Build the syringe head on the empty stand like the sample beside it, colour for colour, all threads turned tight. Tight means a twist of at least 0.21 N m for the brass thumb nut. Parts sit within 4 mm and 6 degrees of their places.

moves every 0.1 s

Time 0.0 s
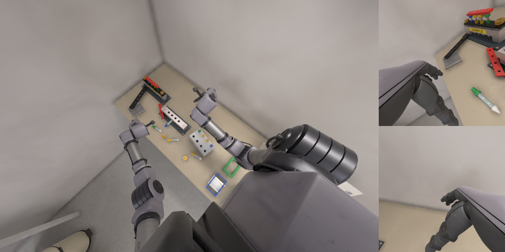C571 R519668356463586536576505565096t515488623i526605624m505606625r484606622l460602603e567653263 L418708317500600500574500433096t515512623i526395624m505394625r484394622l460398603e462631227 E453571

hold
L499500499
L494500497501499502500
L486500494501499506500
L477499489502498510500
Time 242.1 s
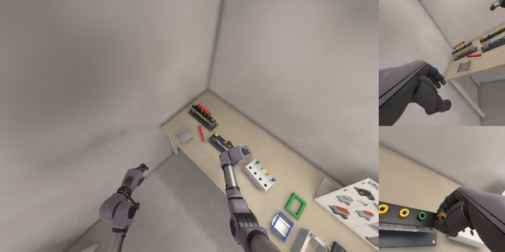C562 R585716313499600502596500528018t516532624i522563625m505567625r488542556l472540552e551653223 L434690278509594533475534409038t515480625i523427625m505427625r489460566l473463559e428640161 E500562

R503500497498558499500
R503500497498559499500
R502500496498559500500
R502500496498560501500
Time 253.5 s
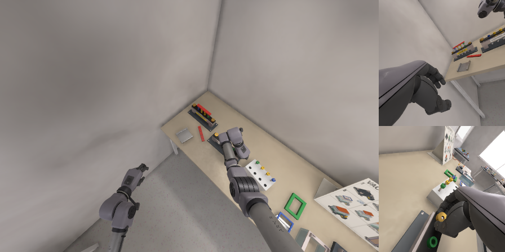C562 R586716313501600502566501425019t515531624i522563625m505567625r488543556l472540551e552637258 L434690278509594533475534410038t515480625i523427625m505427625r489460566l473463559e428640161 E500562

R500498496498515501500t501500500i500501500m500501500r500499501l500499501
Rt501500500i500501500
Rt500501499i500501500m500502500
Rt499502499i500502500m500502500
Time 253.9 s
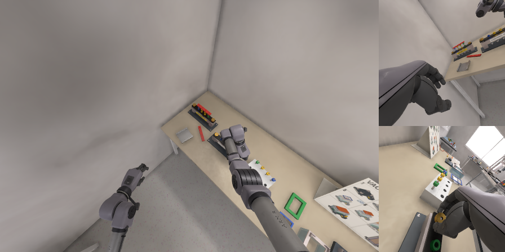C562 R586716313501600500555500417025t516527624i522565625m505568625r488542557l473539552e553634262 L434690278509594533475534409038t515480625i523427625m505427625r489460566l473463559e428640161 E500562

Rt499500499i500504500m500504500
Rt499496499i501506500m500505500r500500503l500499502
Rt498495500m500503500r500499505l500499504
Rt498495500r500499505l500499505
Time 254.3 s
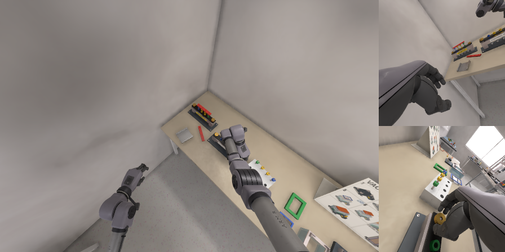C562 R586716312500600500555500417034t515523624i523571625m505573625r489541560l473538555e553634262 L434690278509594533475534409038t515480625i523427625m505427625r489460566l473463559e428640161 E500562

Rt499498500m500499500r500499505l500500505
Ri500501500r500499504
Rr500500503l500500502
Rt500500501r500500502
hold
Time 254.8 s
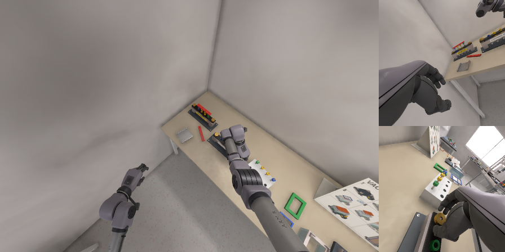C562 R586716312500600500555500417035t515521624i523572625m505572625r489540565l473538559e553634262 L434690278509594533475534409038t515480625i523427625m505427625r489460566l473463559e428640161 E500562

R499500500500496500500
R499500501500477500500
R499501500500456500500
R498502498500444500500
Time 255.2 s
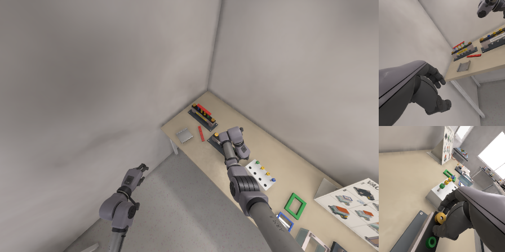C562 R586716313500600500578500437035t514521625i523572625m505572625r489540566l473538559e551641253 L434690278509594533475534409038t515480625i523427625m505427625r489460566l473463559e428640161 E500562

R498501498500441499500
R499500500500441499500
R499500499500441499500
R500499499501442500500
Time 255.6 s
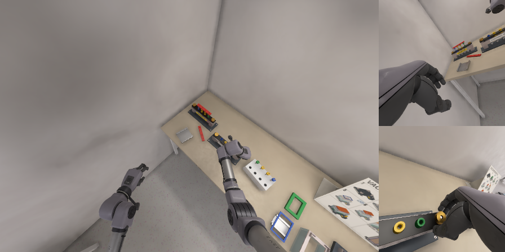C562 R585716313500600499599500517035t514521625i523572625m505572625r489540566l473538559e549652229 L434690278509594533475534409038t515480625i523427625m505427625r489460566l473463559e428640161 E500562

R500500498501442500500
R500500499501442500500
R500499499501442500500
R501499499501442501500
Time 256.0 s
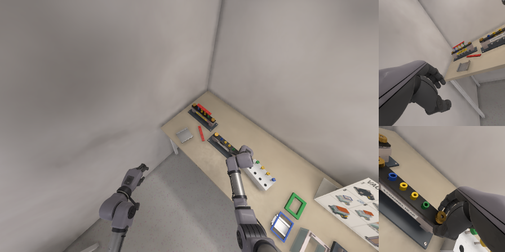C562 R585716312501600499555501583035t514521625i523572625m505572625r489540566l473538559e558655213 L434690278509594533475534409038t515480625i523427625m505427625r489460566l473463559e428640161 E500562

R501499498501441501500
R501499499500442501500
R501499500500442501500t501503500i500498500m500499501
R501499500500442501500t501506500i500495500m500496501
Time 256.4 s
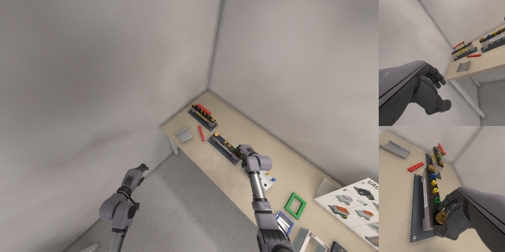C562 R585716311501600499475501597035t515522625i523572625m505572625r489540566l473538559e576652212 L434690278509594533475534409038t515480625i523427625m505427625r489460566l473463559e428640161 E500562

R501499500500441501500t500506500m500495500
R501499500500442502500t500506500i500495500m500494500
R501499500500445502500t500505500i500495500m500499500
R501498499500464502500t500505500i500495500
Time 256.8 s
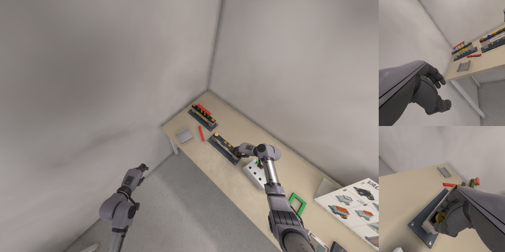C562 R586716311501600500412501548023t515529625i522566626m505568626r489540566l473538559e586646228 L434690278509594533475534409038t515480625i523427625m505427625r489460566l473463559e428640161 E500562

Rt500503499i500498500m500496499
Rt500512496i500496498m500492497r500500498l500500499
R500500501499504500500t501518493i499492497m500489496r500500497l500500497
R500500501499523500500t500515495i500494498m500491497
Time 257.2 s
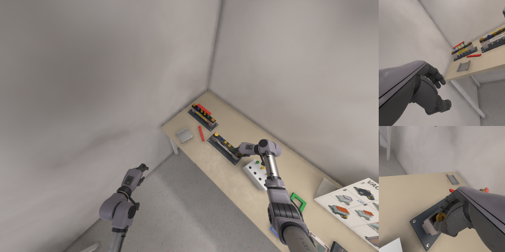C562 R586716311500600500408500538019t516531624i522563625m505567625r489540564l473538558e586644232 L434690278509594533475534409038t515480625i523427625m505427625r489460566l473463559e428640161 E500562

R499500501500544499500m500491497r500500497
R500500501501555499500t500515496m500490497r500500497l500500498
R500500501501558500500l500500498
R501499501501558500500t501517495i499493498m500489496r500500497l500500498
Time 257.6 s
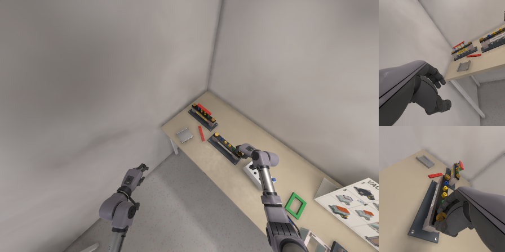C562 R585716311500600499455501589019t515532624i522563625m505567626r489540561l473538555e581650214 L434690278509594533475534409038t515480625i523427625m505427625r489460566l473463559e428640161 E500562

R501500501501558499500t501519493i499492497m500487495l500501498
R501500501500559499500t501519493i499491497r500501497l500501498
R502500501500558499500t501517494l500501498
R503500501500559499500t501519494r500501498l500501498
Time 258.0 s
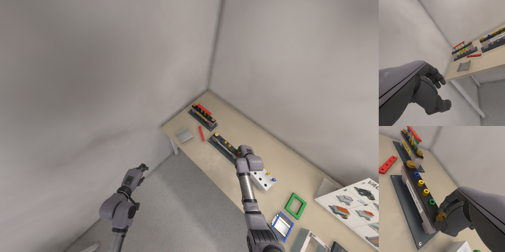C562 R584716312499600500535500594018t515532624i522563625m505567626r488541557l473539553e562654210 L434690278509594533475534409038t515480625i523427625m505427625r489460566l473463559e428640161 E500562

R503500500499559498500t501519493r500501499
R503500499499559499500r500501499l500501499
R503500499499560499500r500502499
R503500498499558499500
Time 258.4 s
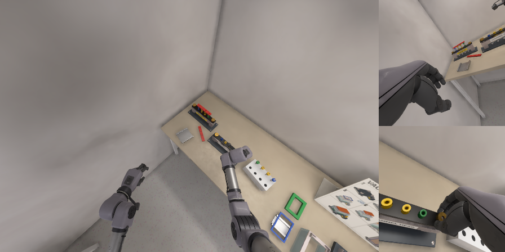C562 R585716313499600502593500537018t516532624i522563625m505567626r488542556l472540551e551653223 L434690278509594533475534409038t515480625i523427625m505427625r489460566l473463559e428640161 E500562

R503500497498559499500
R503500497498560500500
R503499496498560500500
R502499496498560501500
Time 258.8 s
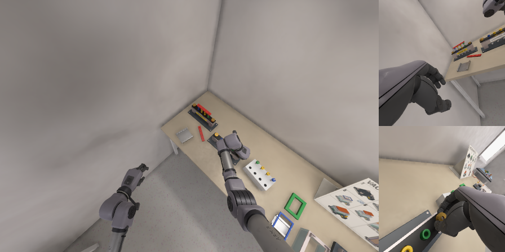C562 R586716314501600502590500456018t516531624i522563625m505567626r488543556l472540551e549645246 L434690278509594533475534409038t515480625i523427625m505427625r489460566l473463559e428640161 E500562

R501499495498555501500t500515495i500494498m500490496
R500499495498537501500t500505499i500498500m500497499
R499499496t500501500i500501500m500501500
R498499496498503501500t500501500
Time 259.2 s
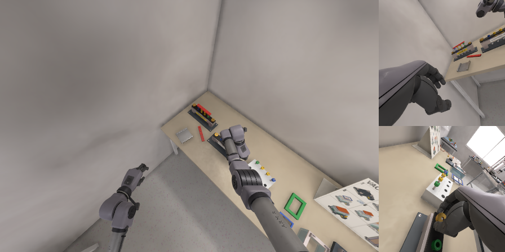C562 R586716313501600501556500417021t516529625i522563625m505567625r488543556l472540551e553635262 L434690278509594533475534409038t515480625i523427625m505427625r489460566l473463559e428640161 E500562

Rt500501499i500502500m500502500
R499500498t499501499m500502500
Rt499500499i500503500m500504500
Rt498495499i501507500m500506500r500499503l500499502
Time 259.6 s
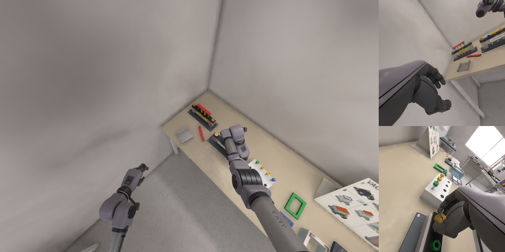C562 R586716313501600500555500416026t517527625i522565625m505569625r488543556l472540551e553634262 L434690278509594533475534409038t515480625i523427625m505427625r489460566l473463559e428640161 E500562

Rt498494499m500504500r500497506l501498505
Rt498494500m500501500r500497506l501498506
Rt499498500m500499500r500498506l500499505
Rr500500505l500500504
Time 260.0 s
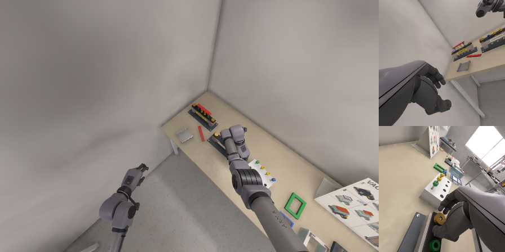C562 R586716312501600500555500417037t515520624i523572625m505573625r489540562l473538557e553634262 L434690278509594533475534409038t515480625i523427625m505427625r489460566l473463559e428640161 E500562

Rt500501500
Rr500500502
hold
R500500500500496500500
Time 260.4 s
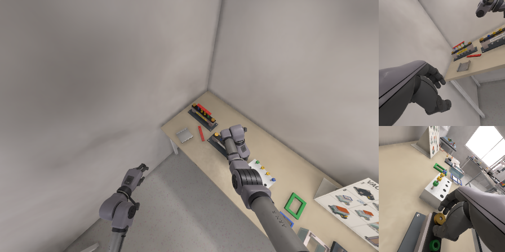C562 R586716312500600500556500417035t515521624i523572625m505572625r489540566l473538559e553634262 L434690278509594533475534409038t515480625i523427625m505427625r489460566l473463559e428640161 E500562

R500500501500477500500
R499501500500456500500
R497502498500444500500
R498501499500441500500
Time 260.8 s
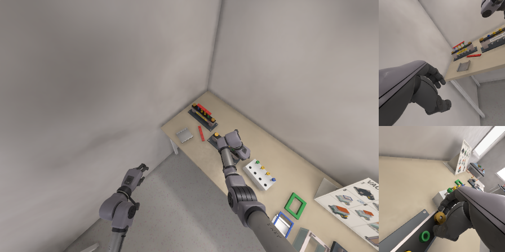C562 R585716312500600500593500464035t515521624i523572625m505572625r489540566l473538559e550645247 L434690278509594533475534409038t515480625i523427625m505427625r489460566l473463559e428640161 E500562

R499499500500442499500
R500499499500441499500
R499500498500440500500
R500500498501441500500
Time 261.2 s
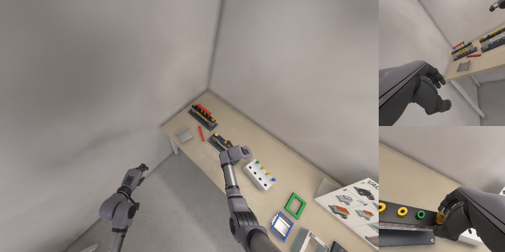C562 R585716312500600499589501545035t515521624i523572625m505572625r489540566l473538559e550653224 L434690278509594533475534409038t515480625i523427625m505427625r489460566l473463559e428640161 E500562

R500500499501440500500
R500500498501441500500
R500499499501442501500
R501499499501442501500
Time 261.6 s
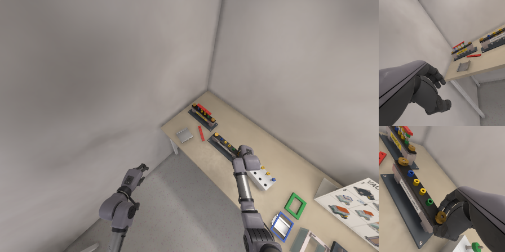C562 R585716312501600499526501597035t515521624i523572625m505572625r489540566l473538559e562654211 L434690278509594533475534409038t515480625i523427625m505427625r489460566l473463559e428640161 E500562

R501499499500442501500
R501499499500442501500t500501501m500498500
R501499500500441501500t500504501i500497501m500495500
R501499500500441501500t500505500m500495500
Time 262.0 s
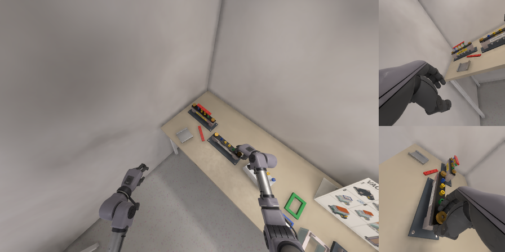C562 R585716311502600499447502585031t515524625i523570626m505570626r489540566l473538559e580650214 L434690278509594533475534409038t515480625i523427625m505427625r489460566l473463559e428640161 E500562

R501498500500440502500t500506500i500496500m500499500
R501499500500444502500t500506500i499494500m500501500
R501499500500464502500t500505500i499494500
Rt500505500i499494500
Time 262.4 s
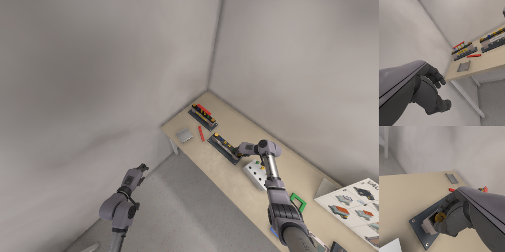C562 R586716311501600501407500537024t515528625i522565626m505570626r489540566l473538559e586645231 L434690278509594533475534409038t515480625i523427625m505427625r489460566l473463559e428640161 E500562

Rt500505498i500497499m500497499
R500500500499504500500t501513496i500495498m500493498r500500498l500500498
R500500501500523500500t502520493i499491497m500490497r500500497
R499500501500544500500t502519494r500500497l500500497
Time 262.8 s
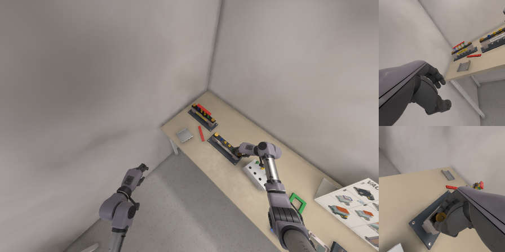C562 R585716311500600500417501555019t515531624i522564625m505568625r489540564l473538558e586645228 L434690278509594533475534409038t515480625i523427625m505427625r489460566l473463559e428640161 E500562

R499500500500555500500i499491497r500500497
R499499501501559500500t502519494i499490497m500491497r500500497l500500498
R500499501501559499500t503520493i499489496m500490496r500500497l500500498
R500500501501559499500r500500497l500500498
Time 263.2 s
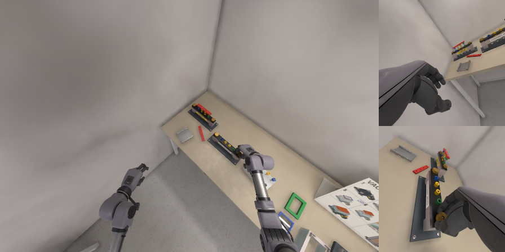C562 R585716311500600499485501599019t515532624i522564625m505568625r489540560l473538555e576652211 L434690278509594533475534409038t515480625i523427625m505427625r489460566l473463559e428640161 E500562

R501500502500557499500m500489496r500501497l500501498
R502499501500558499500
R502499501500558499500t502519493r500501498l500501498
R503500501500558499500
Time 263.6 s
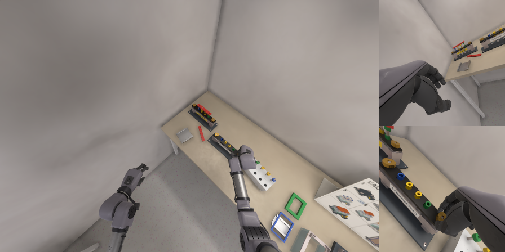C562 R584716312499600500562500579019t515532624i522564625m505568625r488541557l473539553e559655212 L434690278509594533475534409038t515480625i523427625m505427625r489460566l473463559e428640161 E500562

R503500500499560499500
R503499499499560498500r500501499l500501499
R503499499499558498500
R503499498499558499500
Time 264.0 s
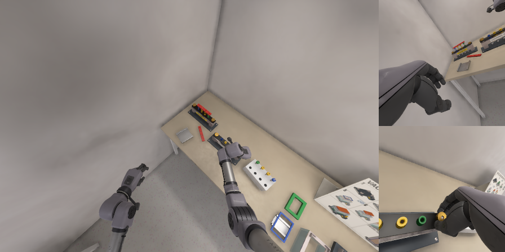C562 R585716313500600501600500506019t516532624i522564625m505567625r488542556l472540551e549652229 L434690278509594533475534409038t515480625i523427625m505427625r489460566l473463559e428640161 E500562

R503499497499559500500
R503499497498559500500
R503499496498559500500
R502499496498554501500t500515496i499492498m500493498r500501500
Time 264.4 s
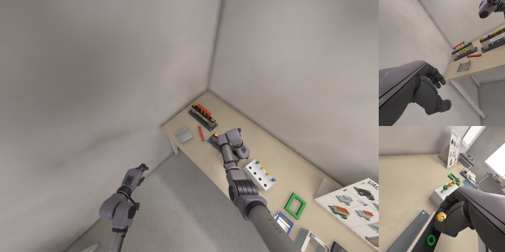C562 R586716313501600502572500430019t516531624i522563625m505567625r488542556l472540551e551641253 L434690278509594533475534409038t515480625i523427625m505427625r489460566l473463559e428640161 E500562

R501499496498536501500t500505498i500498499m500498499r500501500
R500499496498514501500t500501500i500501500m500501500r500499500
Rt501501500i500502500m500501500r500499500
Rt500501499i500502500m500502500
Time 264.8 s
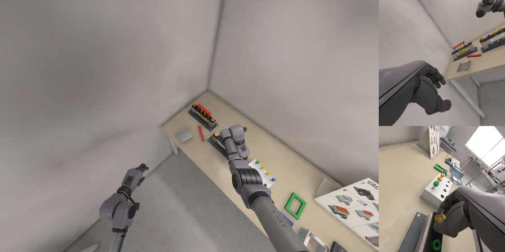C562 R586716313501600500555500417024t516527625i522565625m505567625r488542556l472540551e553634263 L434690278509594533475534409038t515480625i523427625m505427625r489460566l473463559e428640161 E500562

Rt500502499i500502500m500502500
Rt500500499i500503500m500504500
Rt499495499i501506500m500506500r500499503l500499502
Rt498494499m500504500r500499505l500498505
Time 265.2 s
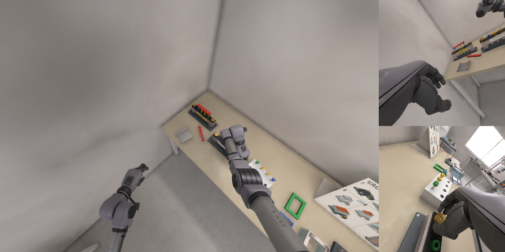C562 R586716312500600500555499417032t516524624i523570625m505573625r488541558l472539553e553634263 L434690278509594533475534409038t515480625i523427625m505427625r489460566l473463559e428640161 E500562

Rt498495500m500501500r500500506l501498506
Rt499498500m500498500r500499506
Rr500499505l500500503
Rt500501500m500499500l500500502
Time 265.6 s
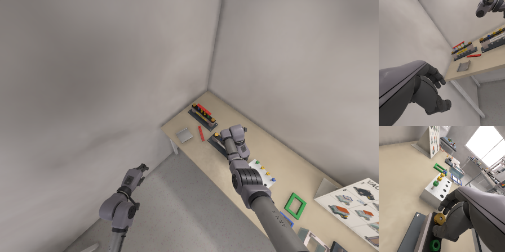C562 R586716312500600500555500417036t515521624i523572625m505572625r489540565l473538558e553634263 L434690278509594533475534409038t515480625i523427625m505427625r489460566l473463559e428640161 E500562

hold
hold
R499500501500479500500
R499500501500458500500
R497501497500447500500
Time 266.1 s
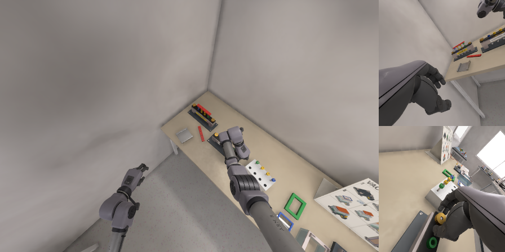C562 R586716313500600500576500435035t515522624i523572625m505572625r489540566l473538559e551640254 L434690278509594533475534409038t515480625i523427625m505427625r489460566l473463559e428640161 E500562

R499500499500446500500
R499500500500447500500
R499500499501445499500
R499500498501445499500
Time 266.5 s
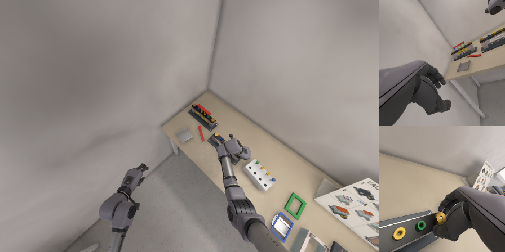C562 R585716313500600499600500506035t515522624i523572625m505572625r489540566l473538559e549651232 L434690278509594533475534409038t515480625i523427625m505427625r489460566l473463559e428640161 E500562

R500500498501445500500
R500499500500446500500
R500499499501446500500
R500500499501446500500
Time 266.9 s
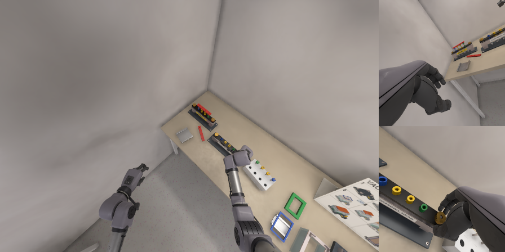C562 R585716312500600499567501574035t515522624i523572625m505572625r489540566l473538559e555654215 L434690278509594533475534409038t515480625i523427625m505427625r489460566l473463559e428640161 E500562

R501500498501446501500
R501499499500447501500
R501499499500446501500
R500499500500445501500
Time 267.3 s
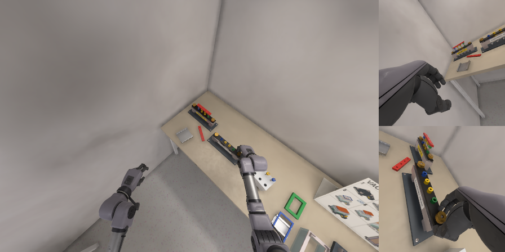C562 R585716311501600499497501600035t515522624i523572625m505572625r489540566l473538559e571653210 L434690278509594533475534409038t515480625i523427625m505427625r489460566l473463559e428640161 E500562

R501498500501446501500m500499500
R501498500500445501500t500504500i500496500m500496500
R501499500500445501500m500496500
R501499501499445502500m500499500
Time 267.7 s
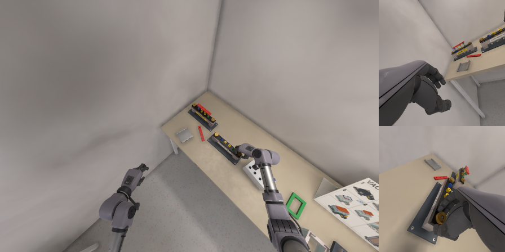C562 R585716311502600500428501569030t515524624i522569625m505569625r489540566l473538559e585648221 L434690278509594533475534409038t515480625i523427625m505427625r489460566l473463559e428640161 E500562

R501499500499450502500t500503500i500496500m500501500
R501498500500468501500t500503500
Ri500496500
Rt500503500i500501500
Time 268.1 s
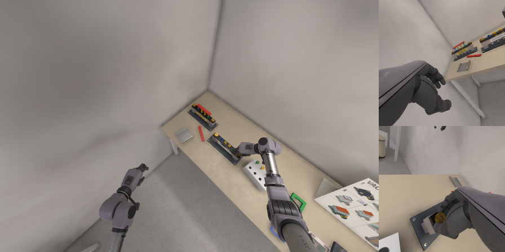C562 R586716311501600501404501528025t515528624i522566625m505570625r489540566l473538559e585644235 L434690278509594533475534409038t515480625i523427625m505427625r489460566l473463559e428640161 E500562

R500500500499503501500t500503500
R499500501499521500500
R499500500500541500500t500503499i500498499m500498499
R498501498500551500500t501514496i499492498m500493498r500500498l500500498
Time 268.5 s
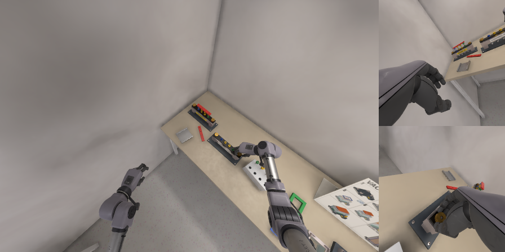C562 R586716311501600499416501554024t515529624i522567625m505570625r489540566l473538559e586646227 L434690278509594533475534409038t515480625i523427625m505427625r489460566l473463559e428640161 E500562

R498500500501554500500t503523492i499487497m500488496r500500497
R499500502501554500500t503523491i499486496m500487495l500500497
R500500501501554500500t503524491m500487495r500500497
R501499501501554499500i499487496r500500497l500500498
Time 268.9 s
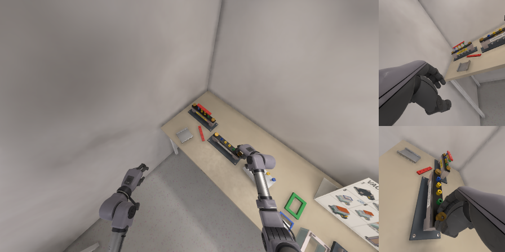C562 R585716311499600499478501598018t515533623i522564625m505568624r489540562l473538556e576652211 L434690278509594533475534409038t515480625i523427625m505427625r489460566l473463559e428640161 E500562

R501499501501553499500t502523491l500500498
R501500501500554499500r500501497l500500498
R502500501500554498500
R503500501500553498500r500501497l500501498
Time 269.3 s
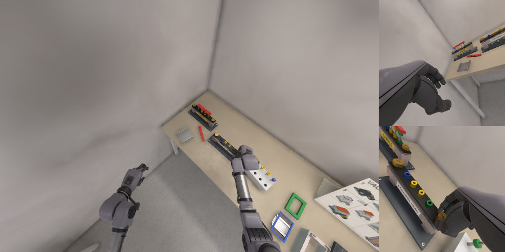C562 R584716312499600500552501586018t516533623i522564625m505568624r488541559l473538554e559655212 L434690278509594533475534409038t515480625i523427625m505427625r489460566l473463559e428640161 E500562

R503499500500553499500
R503499499499554499500
R504500499499555499500t501523491r500501499l500501498
R504500498499555499500
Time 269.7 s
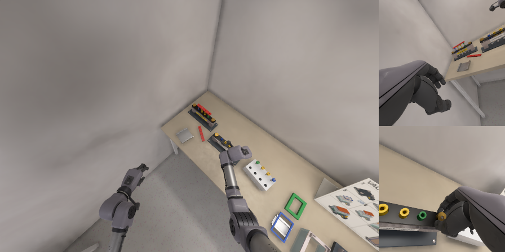C562 R585716313499600501596500526018t516533623i522564625m505568624r488542557l473539552e550653226 L434690278509594533475534409038t515480625i523427625m505427625r489460566l473463559e428640161 E500562

R503499497499554499500
R503499497498555500500
R503500496498554500500
R503500496498555500500
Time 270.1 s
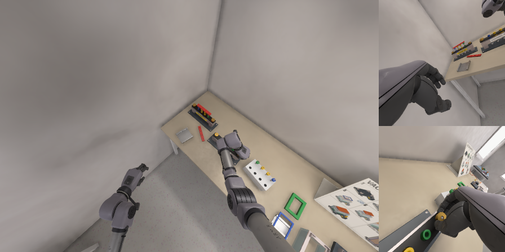C562 R586716314500600501588500452018t516532623i522564625m505567624r488542556l472539551e550644248 L434690278509594533475534409038t515480625i523427625m505427625r489460566l473463559e428640161 E500562

R502499495499551500500t500518494i499490497m500491497l500501500
R501499495499534501500t500506498i500497499m500497499
R500499496498514501500t500501500i500501500m500501500l500499500
Rt500501500l500499500
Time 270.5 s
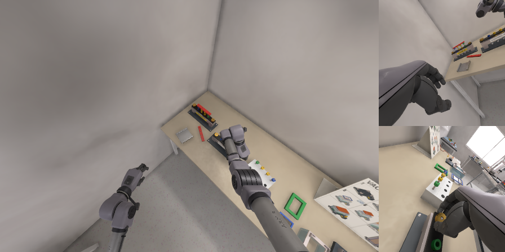C562 R586716313501600501555500417022t516529624i522564625m505567624r488542556l472540551e553634262 L434690278509594533475534409038t515480625i523427625m505427625r489460566l473463559e428640161 E500562

Rt500502499i500502500m500502500
Rt500502499m500502500
Rt500500499i500503500m500504500
Rt499495499i500505500m500505500r500499503l500499502
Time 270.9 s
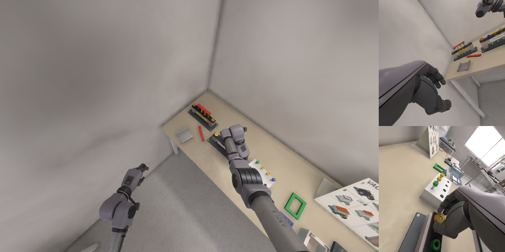C562 R586716313501600500555499416027t516527624i522567625m505571624r488542556l472539551e553634263 L434690278509594533475534409038t515480625i523427625m505427625r489460566l473463559e428640161 E500562

Rt499494500r500499505l500499504
Rt498494500i500503500m500501501r500498506l500499506
Rt499497501m500499501r500499506l500499505
Ri500501500l500499504
